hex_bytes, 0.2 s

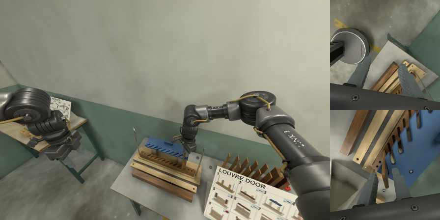R 125 593 408, 0 100 0, -41 0 91, 28. L -392 451 282, 0 100 0, -2 0 100, 52. Base. Camera 835, 0 56 83, 100 0 0

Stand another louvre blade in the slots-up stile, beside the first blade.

7AA7F96AB7FE80179DBED800800800800800800871800800800
